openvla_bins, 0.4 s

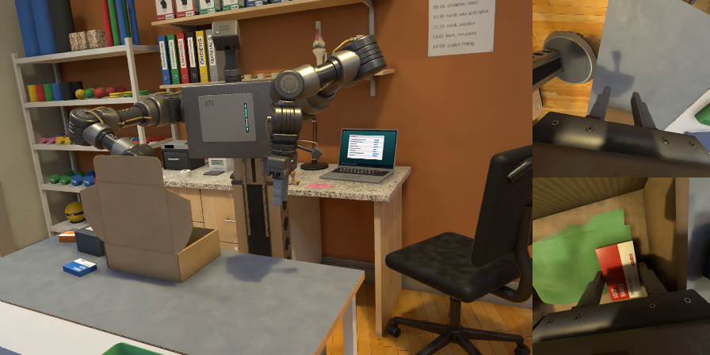R -370 222 1371, 3 99 15, -89 -4 46, 59. L 36 55 1140, -6 96 29, -36 25 -90, 36. Base. Camera 546, -7 -97 -24

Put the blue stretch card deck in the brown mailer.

127 128 128 128 128 128 148 128 128 128 128 128 128 84 128 128 128
